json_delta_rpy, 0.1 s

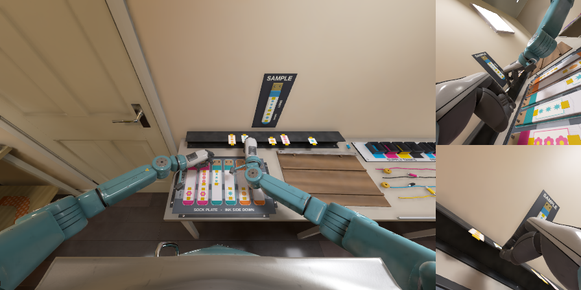R 593 -142 71, 77 -1 -64, 63 -13 76, 0, tips 15 39 124, 17 52 126, 6 44 69. L 480 29 65, 29 -51 -81, -40 70 -59, 0, tips 21 -44 80, 18 -45 124, 6 -43 75. Base. Head 0 50. Camera 111 0 628, 64 0 -77, 0 -100 0

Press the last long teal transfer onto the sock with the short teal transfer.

{"right": {"position": {"x": 1.1, "y": 0.0, "z": 3.4}, "middle": {"middle_x": 0.0, "middle_y": 0.0, "middle_z": -1.0}}}
